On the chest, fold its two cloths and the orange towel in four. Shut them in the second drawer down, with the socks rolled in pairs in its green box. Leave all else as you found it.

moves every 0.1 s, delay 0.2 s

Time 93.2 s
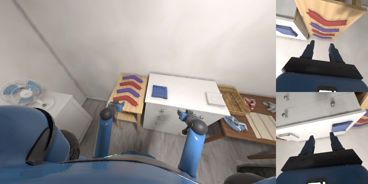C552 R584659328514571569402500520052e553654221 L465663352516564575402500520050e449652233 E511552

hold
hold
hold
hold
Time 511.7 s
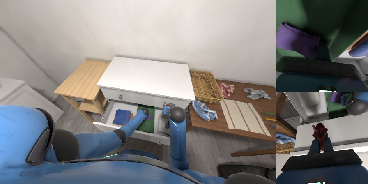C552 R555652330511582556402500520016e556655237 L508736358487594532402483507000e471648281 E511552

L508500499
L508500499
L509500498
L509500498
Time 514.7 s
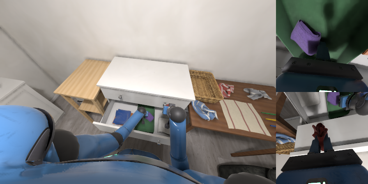C552 R555652330511582556402500520016e556655237 L518732356520594528404514523000e464651275 E511552

L491488498
L491488497501500499500
L492487497502500499500
L492488496502500500500
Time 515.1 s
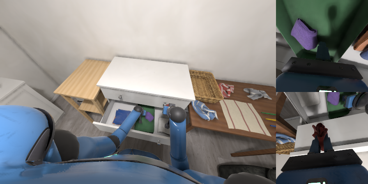C552 R555652330511582556402500520016e556655237 L514728355523594527404517524000e462652273 E511552

L493487497502500500500
L493487496502500500500
L493487495502500500500
L494487494502500500500
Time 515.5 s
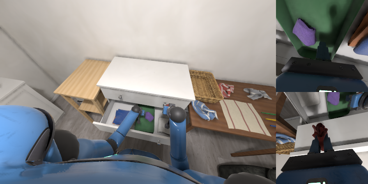C552 R555652330511582556402500520016e556655237 L510721354524592530405517525000e458654266 E511552

L495486494502500499500
L496489494
L497492496
L499496498
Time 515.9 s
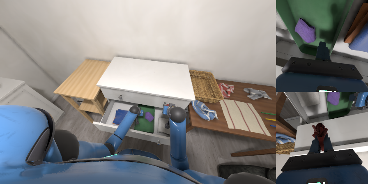C552 R555652330511582556402500520016e556655237 L508716351524591533405516525000e455654262 E511552

hold
L500500500
hold
R499501500 L499499500501500500500
R497506500499499502500 L492494499
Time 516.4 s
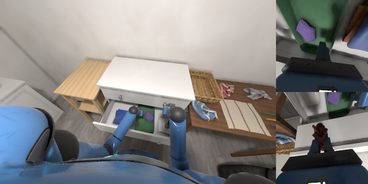C552 R555652330511582556402500520016e556655237 L507714350525591533405517525000e454655261 E511552

R493512501497497505500 L483489498500500499500
R489519502495496508500 L473483497500501498500
R485525502493495511500 L467479496501501498500
R483528502493495512500 L466478495501501498500
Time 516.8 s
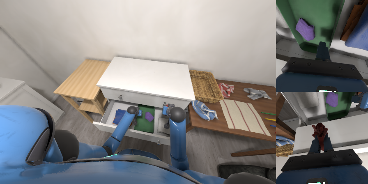C552 R553654331507584554402497518016e556655237 L503711350525591533405517525000e453655258 E511552

R482528502493495511500 L469479496501501498500
R480529503493495511500 L472481497501501498500
R479530503493495512500 L475483496
R479530503494495512500 L479485497500501499500
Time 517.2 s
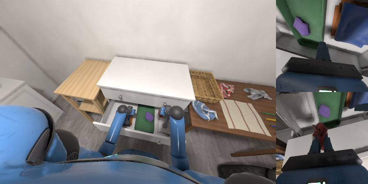C552 R545668332488589543403481512016e556655237 L487701348530589534406521528000e450655250 E511552

R478531503495495512500 L482487497501501499500
R476532503495496512500 L483487497501500499500
R474532503495497512500 L484487498
R473533503495497512500 L485488498501500500500
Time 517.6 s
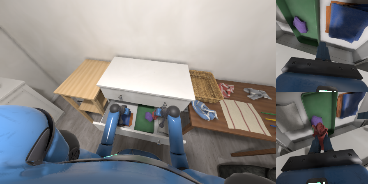C552 R535683333469589533407464508015e556655238 L478694346532588535407522529000e450655247 E511552

R471534503495496512500 L486489498502500500500
R469534503495496512500 L488491498
R469535503495497512500 L489491498501500499500
R468537503495497512500 L491492498501500499500
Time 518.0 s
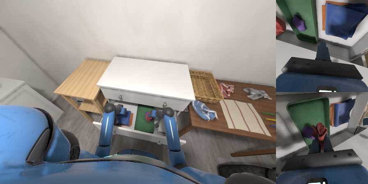C552 R524696334454585524413451507015e556655241 L472689345532587537407522529000e450655245 E511552

R467535503496497512500 L494493499
R473529502496497510500 L497495499501500500500
R481521501497498507500 L499497499
R490510500
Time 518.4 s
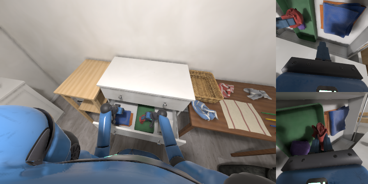C552 R510712336438577515423436507015e555654249 L468686344533587538407522530000e451654245 E511552

R497502500
hold
R500500500500500501500
R500500500
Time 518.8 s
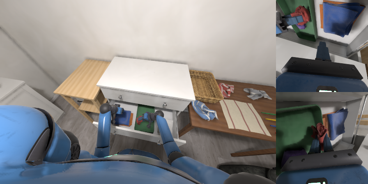C552 R504718336433574512427432508015e554653253 L468685344533586538407522530000e451654244 E511552

hold
hold
hold
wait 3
R500503500500500501500
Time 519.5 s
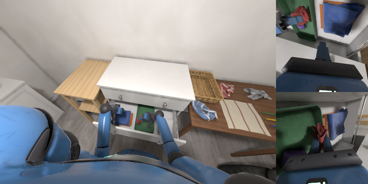C552 R504718336433573512427432508015e554653253 L468685344533586538407522530000e451654244 E511552

R500507500
R500510500500500502500
R500512500
R500513500500501502500
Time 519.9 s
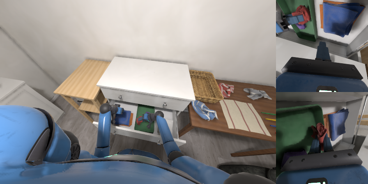C552 R504720336432573512428431508015e554652254 L468685344533586538407522530000e451654244 E511552

R500513500
R501512500500500501500
R501511500499500502500
R504511499500500502500
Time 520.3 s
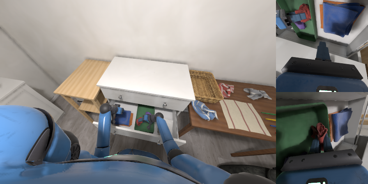C552 R504727336431571512429430509015e554652257 L468685344533586538407522530000e451654244 E511552

R507511499500500502500
R509510498
R509508498
R508506498
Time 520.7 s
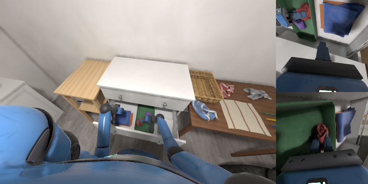C552 R507731336429569512431428509015e554651259 L468685344533586538407522530000e451654244 E511552

R507504499
R504502499
hold
hold
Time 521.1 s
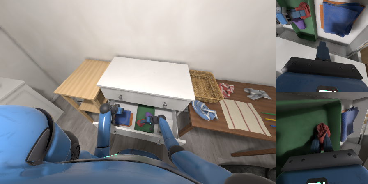C552 R510734335429569512431428509015e555651261 L468685344533586538407522530000e451654244 E511552

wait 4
R499498500501500499512
R497497500502499498520
R498497499501499498500
R500497499500500498525
